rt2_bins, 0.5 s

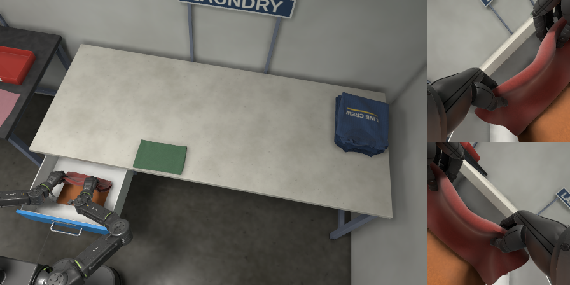R 590 -64 747, 42 8 -90, 89 16 43, 2, tips 16 33 104, 20 49 106, 4 47 105, -10 43 101, -23 42 92. L 591 93 746, 42 -8 -90, -89 16 -43, 3, tips 13 -28 106, 18 -45 106, 1 -42 106, -10 -38 101, -23 -40 92. Base. Camera 98 -799 2467, 45 6 -89, 18 -98 2

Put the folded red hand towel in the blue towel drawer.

0 113 128 114 124 146 128 255 128 128 128 128 128 128 128 128 128 128 128 128 128 128 128 112 129 114 130 145 128 255 128 128 128 128 128 128 128 128 128 128 128 128 128 128 128 128 128 128
